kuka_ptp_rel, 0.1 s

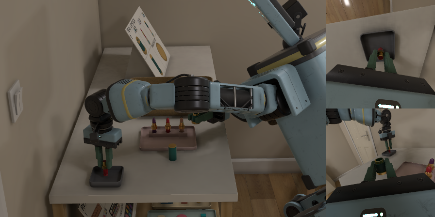R joints 71 -4 -69 108 -152 31 11, 353 281 113, 15 99 1, 99 -15 0, 25. L joints 4 114 9 79 -65 74 99, 465 616 56, -1 1 -100, 96 27 -1, 20. Torso joints 316. Base. Camera -613 1663 917, 57 -71 -41, -79 -61 -3

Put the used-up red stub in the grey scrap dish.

R: PTP_REL {A1 -0.01, A2 -0.05, A3 -0.01, A4 -0.03, A5 -0.03, A6 0.02, A7 0.00}
R: GRIP(0.3)
L: PTP_REL {A1 -0.38, A2 -0.03, A3 0.07, A4 -0.10, A5 0.04, A6 -0.29, A7 -0.08}
L: GRIP(0.0)
